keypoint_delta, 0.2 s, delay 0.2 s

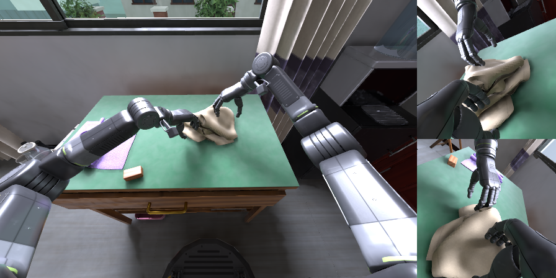R 84 390 472, 0 100 -1, -99 0 10, 70, tips 15 4 124, 20 89 125, 4 89 125, -12 90 122, -27 91 109. L -78 431 408, 14 98 14, -69 20 -70, 46, tips 15 -16 124, 21 -77 126, 4 -77 125, -12 -78 121, -28 -80 109. Base. Head 0 39. Camera 632, 0 76 65, 100 0 0

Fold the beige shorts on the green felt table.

R500510500504499500495499501t500500500i500500500m500500500r500500500l500501500 L501504501t500500500i500500500m500499500r500499500l500500500 B500500500
